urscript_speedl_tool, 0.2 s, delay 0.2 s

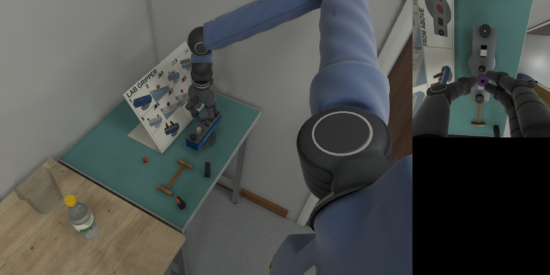R -14 933 890, 0 100 1, 87 1 -49, 14, tips 0 -19 176, 15 18 177, -15 18 178. Base. Camera 1071, 0 76 65, 100 0 0

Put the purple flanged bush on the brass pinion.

speedl(in_tool([0.028, -0.006, 0.014, -0.03, -0.01, 0.02]), a=5)
rq_move(255)
set_thumb([0.000, 0.000, 0.000])
set_index([0.000, 0.000, 0.000])
set_middle([0.000, 0.000, 0.000])
set_base([0.000, 0.000, 0.00])
